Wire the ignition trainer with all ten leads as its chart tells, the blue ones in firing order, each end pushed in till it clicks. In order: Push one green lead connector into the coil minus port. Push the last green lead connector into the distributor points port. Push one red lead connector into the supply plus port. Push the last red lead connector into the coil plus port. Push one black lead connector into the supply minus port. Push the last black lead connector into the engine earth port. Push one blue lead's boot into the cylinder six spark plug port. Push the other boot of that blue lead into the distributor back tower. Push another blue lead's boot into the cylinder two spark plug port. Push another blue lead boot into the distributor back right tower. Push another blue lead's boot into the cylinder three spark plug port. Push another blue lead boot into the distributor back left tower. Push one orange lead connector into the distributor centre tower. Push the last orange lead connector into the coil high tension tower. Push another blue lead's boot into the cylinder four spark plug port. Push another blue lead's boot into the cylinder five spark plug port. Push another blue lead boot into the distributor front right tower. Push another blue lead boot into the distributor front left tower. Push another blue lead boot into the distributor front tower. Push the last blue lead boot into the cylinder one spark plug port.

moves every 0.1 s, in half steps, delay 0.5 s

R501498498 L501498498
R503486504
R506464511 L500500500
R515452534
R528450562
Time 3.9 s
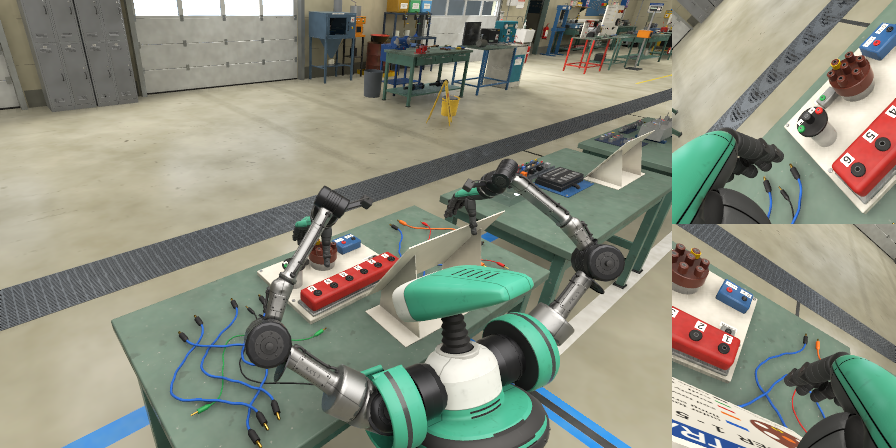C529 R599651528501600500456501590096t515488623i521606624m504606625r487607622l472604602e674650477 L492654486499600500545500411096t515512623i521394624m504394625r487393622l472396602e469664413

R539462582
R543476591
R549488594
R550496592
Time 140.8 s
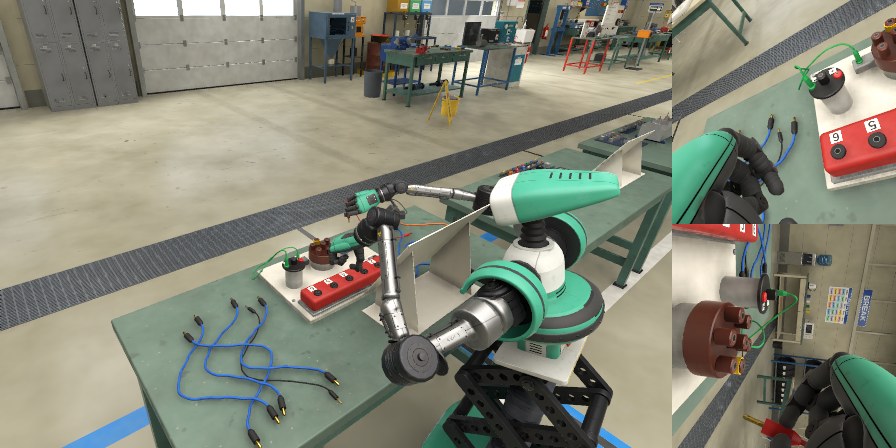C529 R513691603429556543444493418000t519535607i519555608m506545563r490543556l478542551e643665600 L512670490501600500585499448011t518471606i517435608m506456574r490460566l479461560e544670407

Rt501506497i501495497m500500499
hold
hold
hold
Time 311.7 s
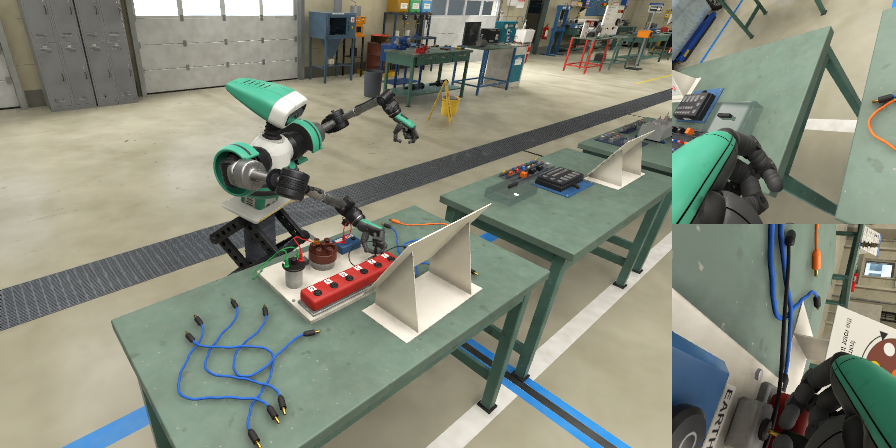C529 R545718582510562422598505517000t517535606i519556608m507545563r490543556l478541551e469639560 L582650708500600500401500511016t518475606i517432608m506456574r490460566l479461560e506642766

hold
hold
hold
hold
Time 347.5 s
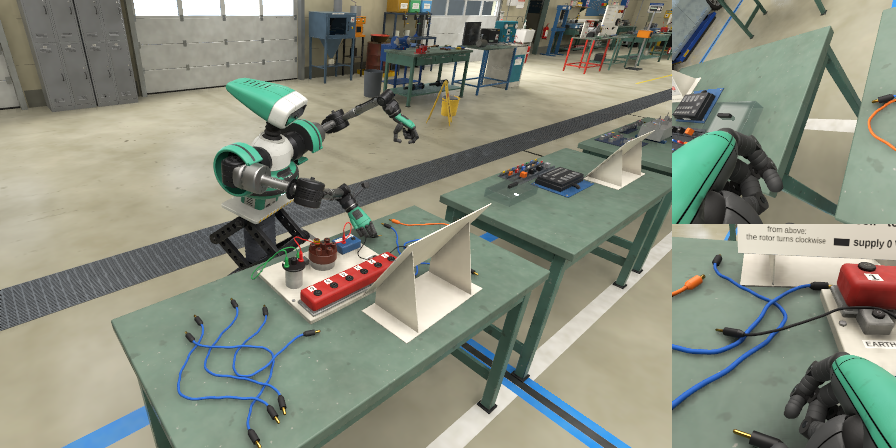C529 R548726636549586517533500406011t517528607i518566607m506543575r490540566l478539560e482656581 L582650708500600500401500510016t518475606i517432608m506456574r490460566l479461560e506642766

R503508504e496522500
R502508501e496522500
R500510500e496520500
R500512500e494520499
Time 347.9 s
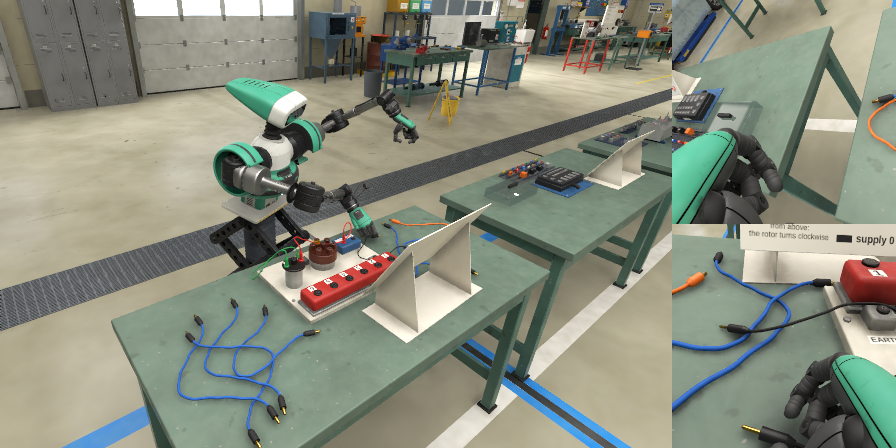C529 R549728637549586516532500405011t517528607i518566607m506543575r490540566l478539560e482661582 L582651708500600500401500511016t518475606i517432608m506456574r490460566l479461560e506642766

R500510500e494522499
R500510500e494522499
R500510500e494520499
R500508500e496514500
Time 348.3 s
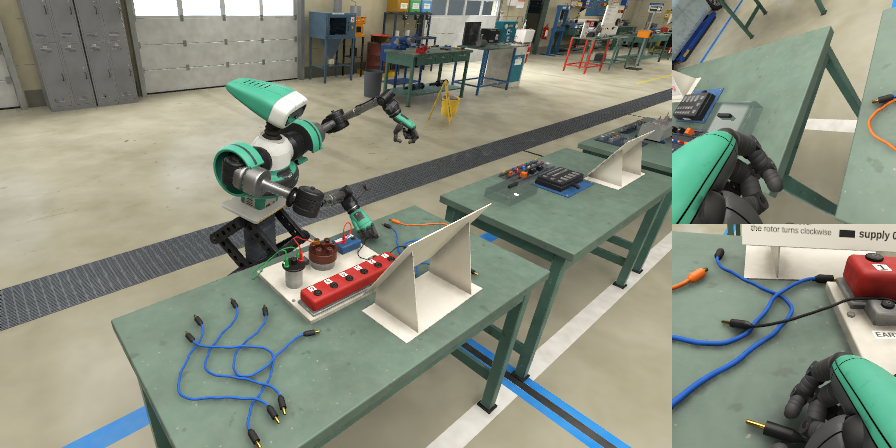C529 R549730638549586516532500405011t517528607i518566607m506543575r490540566l478539560e481666582 L582651708500600500401500511016t518475606i517432608m506456574r490460566l479461560e506643766

R500500500
hold
R500498500
hold
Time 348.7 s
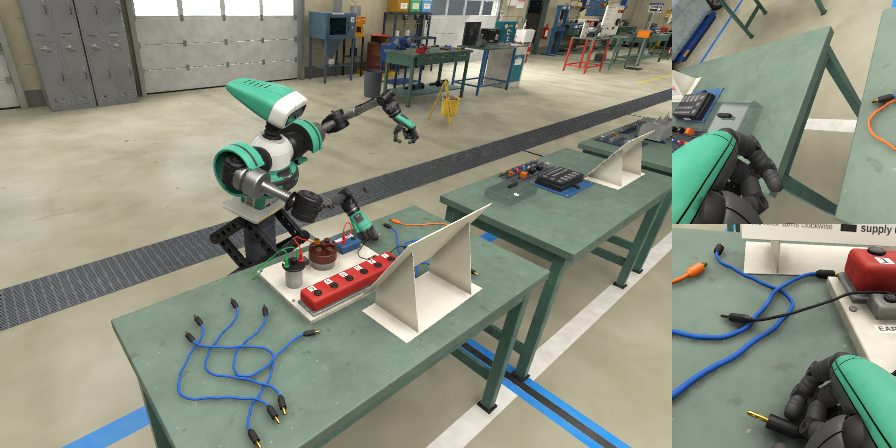C529 R549732637549586516532500405011t518529606i518566607m506543575r490540566l478539560e479670582 L582651708500600500401500511016t518475606i517432608m506456574r490460566l479461560e506642766

hold
hold
R498498499
R499498497
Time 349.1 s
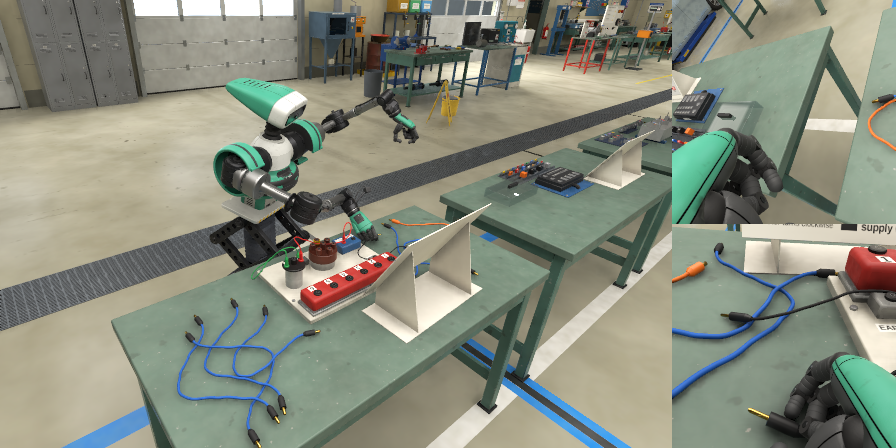C529 R549732637549586516532500405011t518529606i518566607m506543575r490540566l478539560e479671582 L582651708500600500401500511016t518475606i517432608m506456574r490460566l479461560e506643766

R500500496500502500500e495508496
hold
R499502497
R498502499
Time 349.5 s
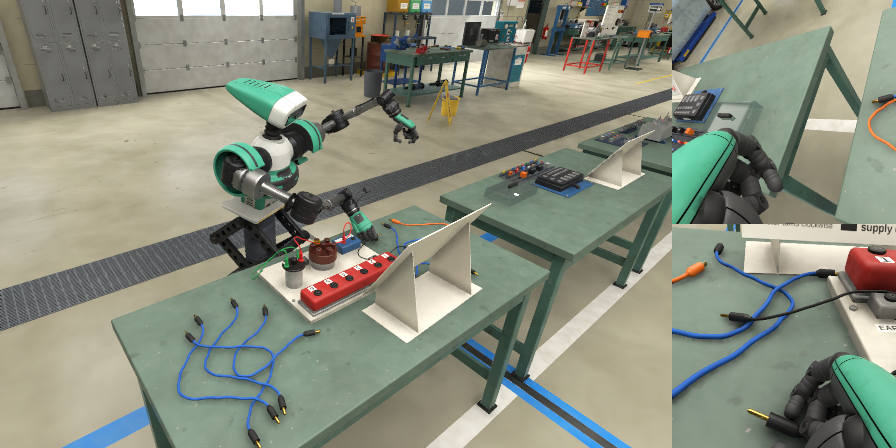C529 R549732637549586516532500405011t517528607i518566607m506543575r490540566l478539560e479671582 L582650708500600500401500511016t518475606i517432608m506456574r490460566l479461560e506643766

Rt500505500i500496501
hold
Ri501495500
Ri501495500
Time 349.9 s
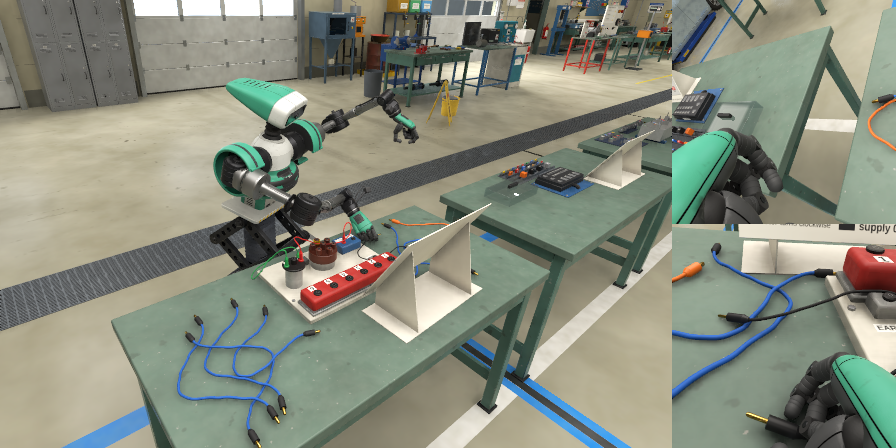C529 R549732637549586516531500405011t517528607i518566607m506543575r490540566l478539560e479672581 L582651708500600500401500511016t518475606i517432608m506456574r490460566l479461560e506643766

Ri501495500
Rt499501500i500495500
Rt499502500i500495500
Rt500500499i500498499
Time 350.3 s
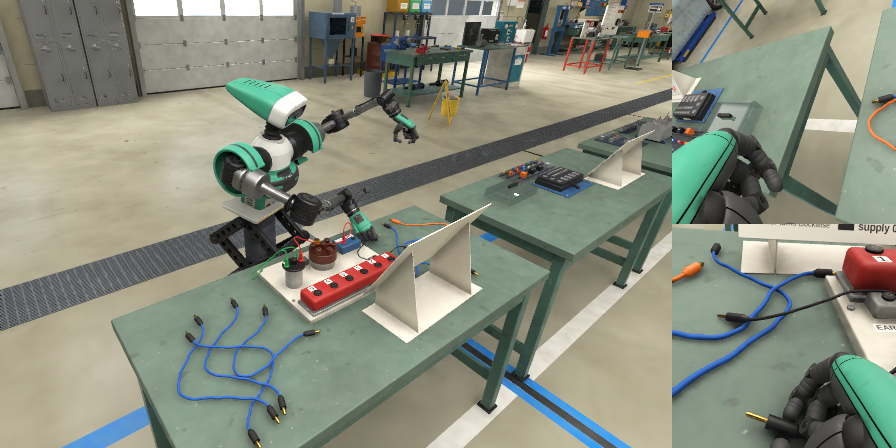C529 R549733637549586516531500405005t518533606i518562608m506543575r490540566l478539560e479672581 L582650708500600500401500511016t518475606i517432608m506456574r490460566l479461560e506643766

Rt500503498i501496497m500500498r500500499l501500498
R500502500t500506497i501494496m500500497r500500497l501500497
Rt500505498i501495498m500500497
Rt500502499i500497499m500500497r500500497l501500497
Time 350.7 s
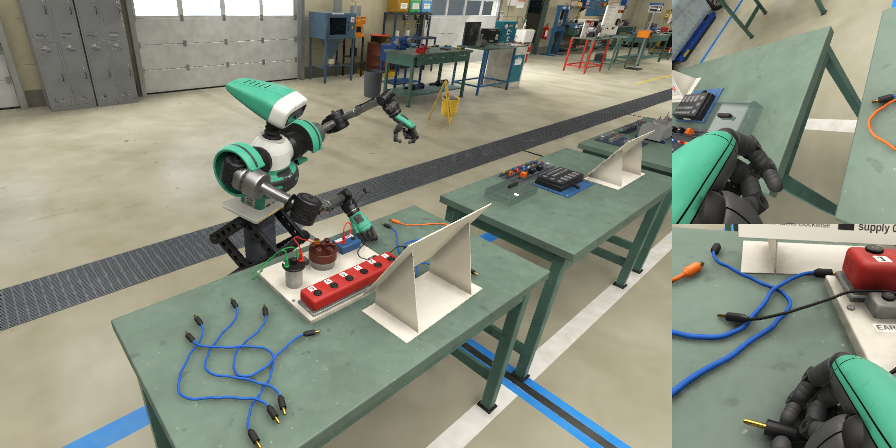C529 R549733637549586516531500405002t518534607i518557609m506543575r490540566l478539560e479672581 L582650708500600500401500511016t518475606i517432608m506456574r490460566l479461560e506643766

Rm500500497r500500497
Rm500500497l500500498
Rm500500497r500501498l500501498
Rt500503499i501496499
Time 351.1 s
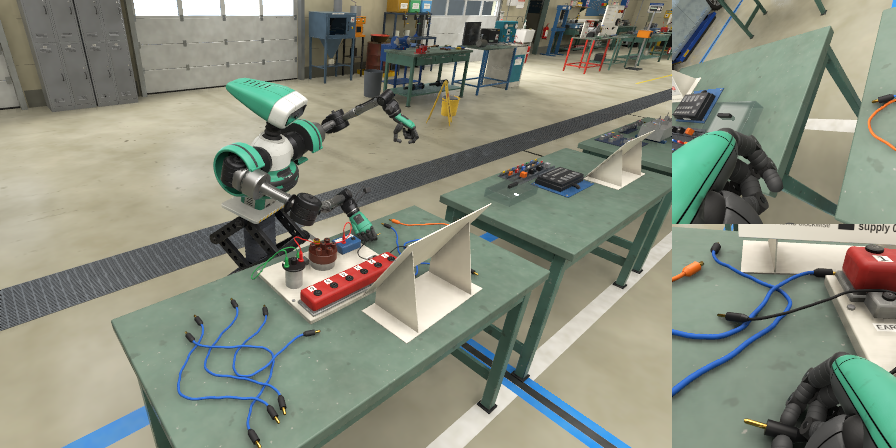C529 R549733637549586516531500405000t518534606i519556607m506543572r490540563l479539557e479672581 L582651708500600500401500511016t518475606i517432608m506456574r490460566l479461560e506643766

R500488500t500504498i501495498m500501498r500501498
R499464497t500505498i501494497m500500497r500501498l500501498e508466493
R498436495499498502500i501494497m500500497r500501498e510444487
R495414491496496503500t500506498m500500497r500501498l500501498
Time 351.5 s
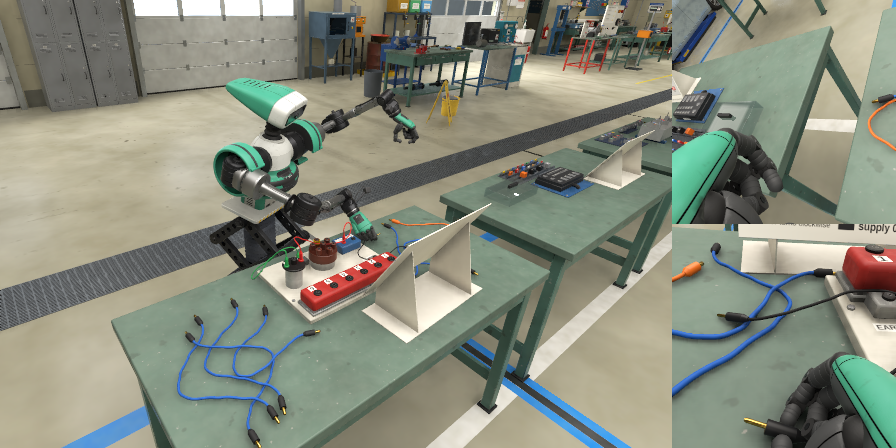C529 R549733637549586516531500405000t518534606i519556608m506543568r490540560l479539555e479672581 L582650708500600500401500511016t518475606i517432608m506456574r490460566l479461560e506643766

R491410487489488506500m500501498
R489422481475476510500r499501498l500501499
R490440480466470515500t501507497i501493496
R490458480463468518500t501506498i501494497l500500499
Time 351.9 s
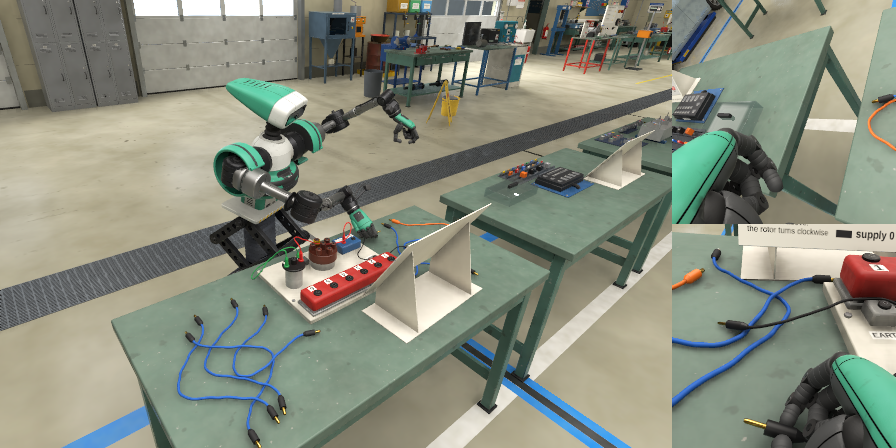C529 R549725636548586516531500405000t518534606i519556608m507544565r490541558l479541553e480666580 L582651708500600500401500511016t518475606i517432608m506456574r490460566l479461560e506643766

R489470481463468518500t500505498r500501499
R491478482463468518500
R490484484463470518500
R492486485462472520500
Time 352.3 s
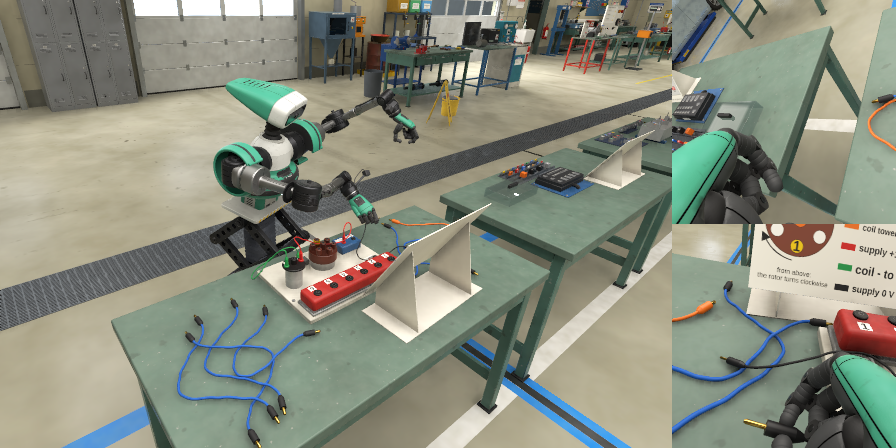C529 R547709632541591509546488412001t518535606i519556608m507545563r490542556l478542551e480653575 L582650708500600500401500511016t518475606i517432608m506456574r490460566l479461560e506642766

R491490487462472520500
R491492487462472520500
R489496486462474520500
R489496486462474520500
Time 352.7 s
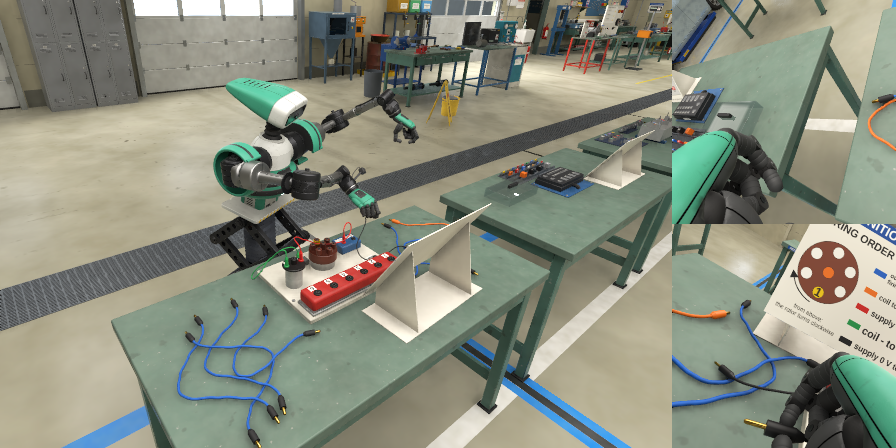C529 R544704628528595491567473431001t517535606i519556608m507545563r490543556l478542551e479643574 L582651708500600500401500511016t518475606i517432608m506456574r490460566l479461560e506642766

R491498487462474520500
R492500485459476521500e502482514
R490500484459476521500
R489500486461476521500e502492510
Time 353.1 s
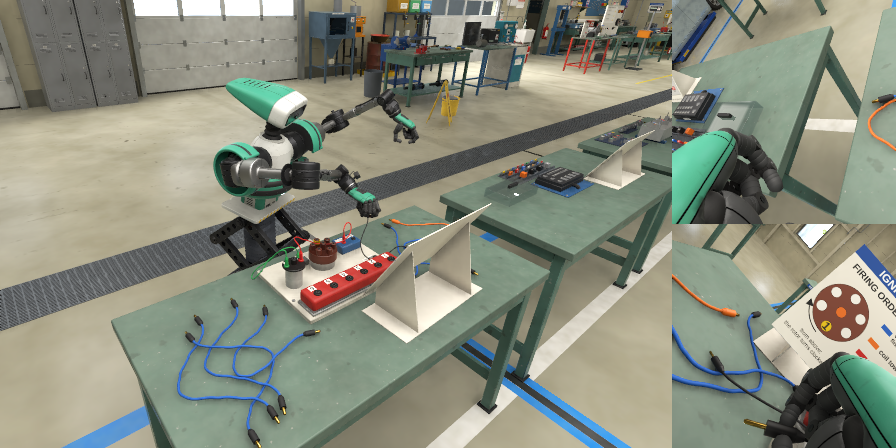C529 R542702624519593468584468455001t517535606i519556608m507545563r490543555l478542551e479636576 L582651708500600500401500511016t518475606i517432608m506456574r490460566l479461560e506642766

R487500485460478523500e503500508
R486502482458480522500e504516497
R482500478458480522500e501508498
R475506473458480524500e499494502
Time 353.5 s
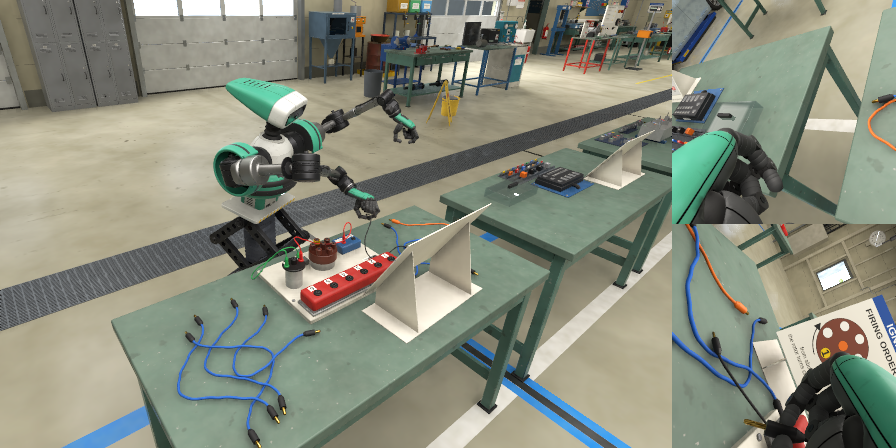C529 R539702620514582445594472482001t517535606i519556608m507545563r490543555l478542551e479631579 L582651708500600500401500511016t518475606i517432608m506456574r490460566l479461560e506643766

R469506468462482520500e496482500
R460514463473488514500
R460512463485494508500
R467510471
